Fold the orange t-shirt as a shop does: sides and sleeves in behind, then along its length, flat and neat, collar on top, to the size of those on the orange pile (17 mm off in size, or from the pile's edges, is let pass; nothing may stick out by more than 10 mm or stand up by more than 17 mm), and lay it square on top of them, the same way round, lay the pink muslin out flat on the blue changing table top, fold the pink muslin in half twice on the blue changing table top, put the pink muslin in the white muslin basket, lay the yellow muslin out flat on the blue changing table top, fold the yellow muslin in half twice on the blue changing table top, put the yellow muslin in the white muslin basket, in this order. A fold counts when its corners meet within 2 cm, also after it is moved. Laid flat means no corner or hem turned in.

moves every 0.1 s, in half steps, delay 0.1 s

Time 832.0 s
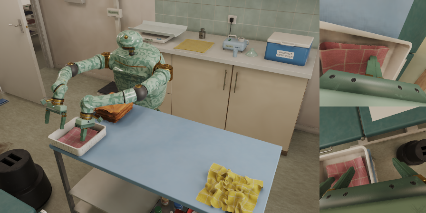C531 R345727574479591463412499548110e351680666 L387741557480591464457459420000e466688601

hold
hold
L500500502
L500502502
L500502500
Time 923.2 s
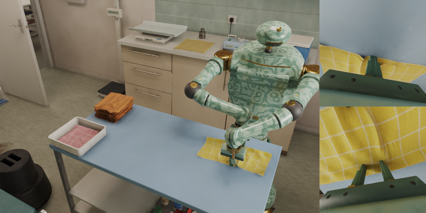C531 R602746547500600500412500548040e541675582 L587746514510597520410500544000e648671523

L490504506
L490504506
L490502506
L492504506
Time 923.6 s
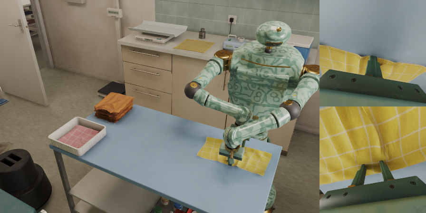C531 R602746547500600500412500548040e541675582 L586746515510598520410500544000e646671524

L492504506
L492502506
hold
L496504504
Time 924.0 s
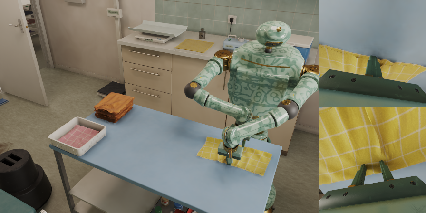C531 R602746547500600500412500548040e541675582 L584746516510598520410500544000e644671526

hold
hold
hold
L500472498500498500512
L504448496500492500518
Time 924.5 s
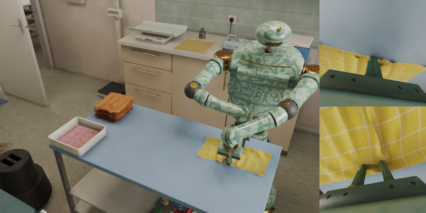C531 R602746547500600500412500548040e541675582 L584746516510598520410500544000e644671526

L518444488496480498500
L534456482492470498506
L548466474492464498500
L560472472492464498506
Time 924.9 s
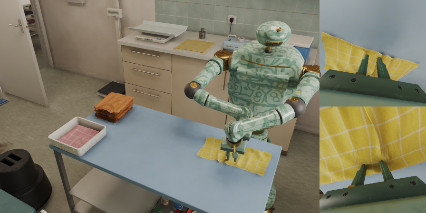C531 R602746547500600500412500548040e541675582 L587736513508598518405502531024e651664520

L564478474492464496500
L564482478492464496504
L556488486492464496500
L550494496492464496500
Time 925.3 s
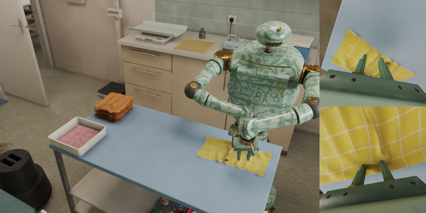C531 R602746547500600500412500548040e540675582 L600731508505599513400505505034e667659511

L546498506494464498500
L548500512496464498500
L550500518496464498500
L552500524496462498500
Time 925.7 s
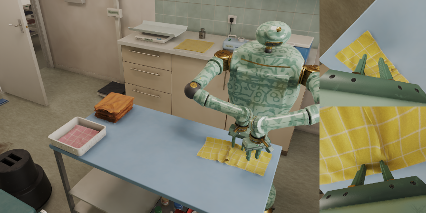C531 R602746547500600500412500548040e541675582 L610730508504600509403505478034e678659507

L554500528494462500500
L556500532494464500500
L554500534496464498500
L550500536496464498500
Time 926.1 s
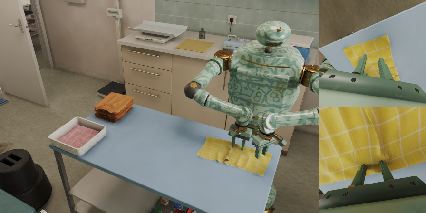C531 R602746547500600500412500548040e541675582 L622730514501600505412504452034e691659505

L548500538496464498500
L546502540496464498500
L542508542496462500500
L538518544498462500500
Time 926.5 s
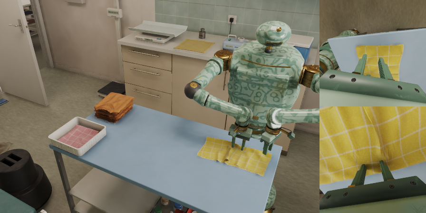C531 R602746547500600500412500548040e541675582 L632731522501600502428502431034e701661505

L534532548498464500500
L528540548498466500500
L518528532500478500500
hold
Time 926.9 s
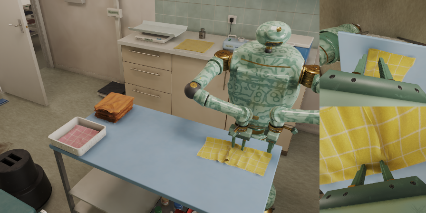C531 R602746547500600500412500548040e541675582 L639737532499600500449500414034e705667506

hold
hold
R500500500
R498502498
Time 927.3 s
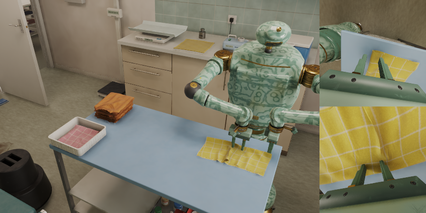C531 R602746547500600500412500548040e541675582 L640738533499600501452500412034e706668507

R498502496
R496502494
R494500490
R494502488
